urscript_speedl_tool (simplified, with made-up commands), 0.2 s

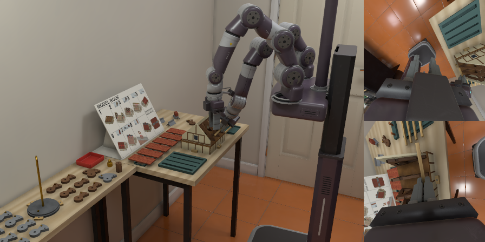R 210 838 1992, -26 82 50, 78 49 -39, 7. L 142 689 1665, 3 100 0, -35 1 94, 28. Base. Camera 948, 0 37 93, 100 0 0

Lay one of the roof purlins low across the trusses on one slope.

right: speedl(in_tool([-0.089, 0.007, 0.005, 0.18, 0.00, 0.10]), a=5)
right: rq_move(255)
left: speedl(in_tool([0.000, 0.000, 0.000, 0.00, 0.00, 0.00]), a=5)
left: rq_move(178)
set_base([0.000, 0.000, 0.00])
